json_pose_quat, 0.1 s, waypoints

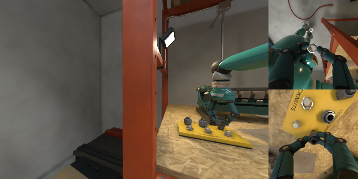R 612 -386 961, 2 -3 -100, 97 22 1, 21, tips 0 -20 145, 12 18 146, -12 19 146. L 252 180 1208, -9 -19 -98, 88 -47 1, 19, tips 0 18 145, 12 -19 147, -12 -18 146. Base. Camera 198 1 1106, 100 1 -1, 1 -100 0
{"right": {"position": [0.612, -0.386, 0.961], "rotation": [0.017, 0.623, 0.782, -0.005], "gripper": 0.021, "thumb": [0.000, -0.020, 0.145], "index": [0.012, 0.018, 0.146], "middle": [-0.012, 0.019, 0.146]}, "left": {"position": [0.252, 0.180, 1.208], "rotation": [0.059, 0.852, 0.513, -0.088], "gripper": 0.019, "thumb": [0.000, 0.018, 0.145], "index": [0.012, -0.019, 0.147], "middle": [-0.012, -0.018, 0.146]}, "base": [0.000, 0.000, 0.000]}

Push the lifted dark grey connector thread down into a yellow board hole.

{"right": {"position": [0.612, -0.386, 0.956], "rotation": [0.010, 0.629, 0.778, 0.002], "gripper": 0.007, "thumb": [0.000, 0.005, 0.134], "index": [0.012, -0.002, 0.139], "middle": [-0.012, -0.004, 0.136]}, "left": {"position": [0.253, 0.180, 1.209], "rotation": [0.059, 0.851, 0.514, -0.090], "gripper": 0.004, "thumb": [0.000, 0.013, 0.143], "index": [0.012, -0.013, 0.145], "middle": [-0.012, -0.017, 0.146]}, "base": [0.000, -0.001, 0.000]}
